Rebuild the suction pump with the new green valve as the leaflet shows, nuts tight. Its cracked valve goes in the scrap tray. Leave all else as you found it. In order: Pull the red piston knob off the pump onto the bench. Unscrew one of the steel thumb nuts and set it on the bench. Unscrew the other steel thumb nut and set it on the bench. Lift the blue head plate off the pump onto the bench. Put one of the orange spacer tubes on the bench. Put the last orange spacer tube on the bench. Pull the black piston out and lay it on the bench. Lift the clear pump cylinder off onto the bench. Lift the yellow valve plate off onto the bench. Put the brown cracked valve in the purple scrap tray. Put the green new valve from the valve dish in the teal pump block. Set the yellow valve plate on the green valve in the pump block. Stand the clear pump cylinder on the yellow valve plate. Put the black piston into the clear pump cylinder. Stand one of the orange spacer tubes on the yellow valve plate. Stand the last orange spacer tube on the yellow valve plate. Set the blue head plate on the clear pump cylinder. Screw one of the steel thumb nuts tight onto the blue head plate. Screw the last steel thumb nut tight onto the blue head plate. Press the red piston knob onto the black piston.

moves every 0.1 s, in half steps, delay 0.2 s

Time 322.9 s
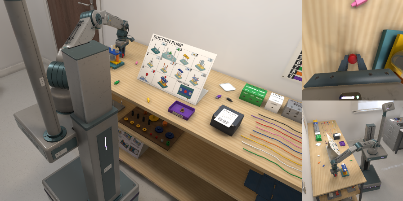C538 R461686615499600499456499410026e427598540

hold
R500466498
R499430496
R493400484
R487392473
R479392459
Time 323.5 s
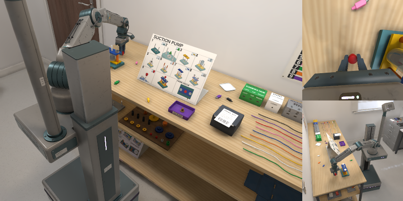C538 R461679615499600499456499410026e427594539

R473398448
R465406435
R461414426498500500500
R460424421
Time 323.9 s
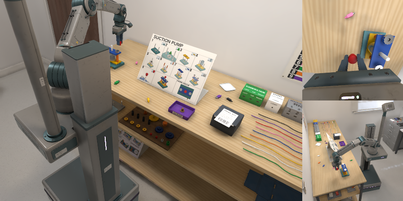C538 R457656607499600500456499410026e422575529

R463436426
R473468446
R485500471
R494514491
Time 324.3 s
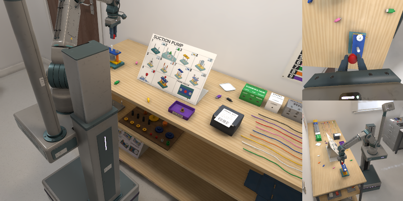C538 R448640591499600499456499410026e414557513

R498512498
hold
hold
hold
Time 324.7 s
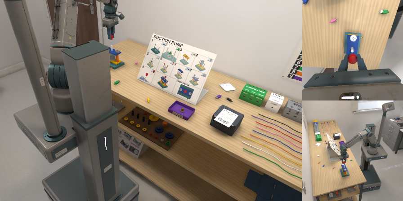C538 R446641587499600499456498410026e413555511

hold
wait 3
R502512500
R504526501
R502534500
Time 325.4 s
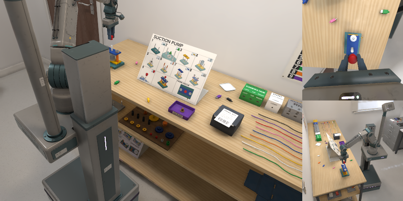C538 R446641587499600499456499410026e413555511

R500532500
R500526500
R500520500
R500514500
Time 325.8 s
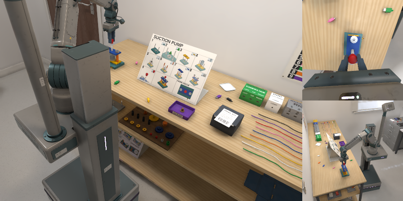C538 R447648587499600499456498410026e413557513

R500510500
R500510500
R500510500
hold
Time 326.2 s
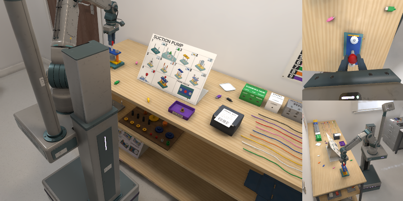C538 R447651587499600499456498410026e413558514

hold
hold
R500506500
R500512500
R500514500
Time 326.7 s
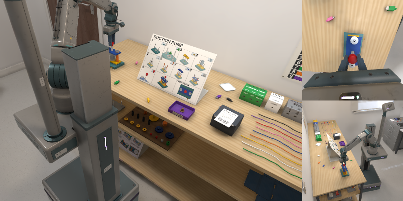C538 R447652587499600499456499410026e413558514

R500512498
R500516500
R500520500
hold
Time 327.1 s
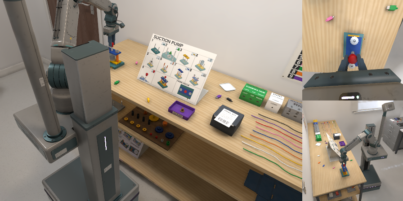C538 R447653587499600499456499410026e413558515

hold
R500508500
R500500500500500498522
R500498500
R500496500500500500500e507498497
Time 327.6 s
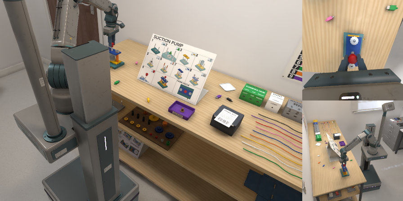C538 R447653587499600499456499410026e413558515

hold
hold
hold
hold
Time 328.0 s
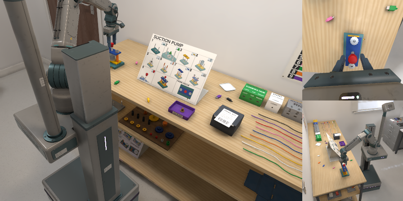C538 R447653587499600499456499410048e414558514

hold
R500462498
R498424491
R490414457
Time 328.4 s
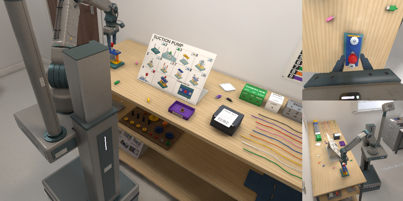C538 R447653587499600499456498410048e414558514

R481430427
R481456425
R486478443
R492494466
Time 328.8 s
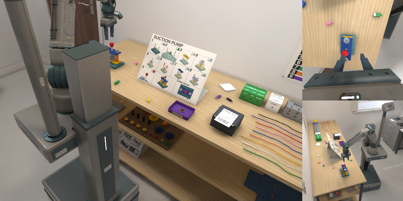C538 R444636577499600499456499410048e412549503

R495498483
hold
hold
hold
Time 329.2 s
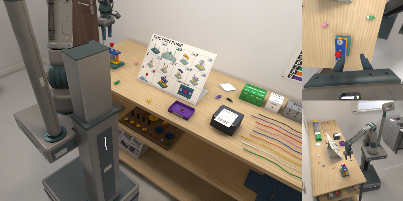C538 R443634570499600499456499410048e412545494

hold
hold
hold
hold
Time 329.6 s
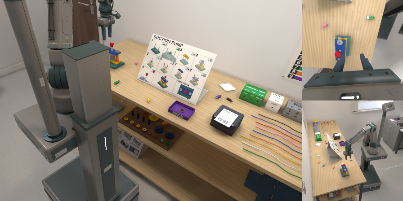C538 R443634570499600499456499410048e412545494

hold
hold
hold
hold
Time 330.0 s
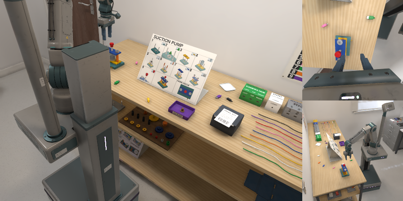C538 R443634570499600499456499410048e412545494

done
